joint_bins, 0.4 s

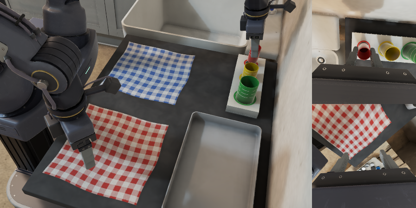R joints 9 7 3 116 -24 57 -43, 363 -289 144, 0 0 -100, 77 -64 -1, 81. L joints 3 56 2 53 -25 61 7, 681 249 85, 19 0 -98, 1 -100 0, 31. Torso joints 515. Base. Camera 630 -592 676, -21 65 -73, 95 31 0

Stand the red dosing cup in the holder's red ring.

128 128 128 128 128 128 128 188 129 129 127 133 127 122 129 58 128 128 128 128
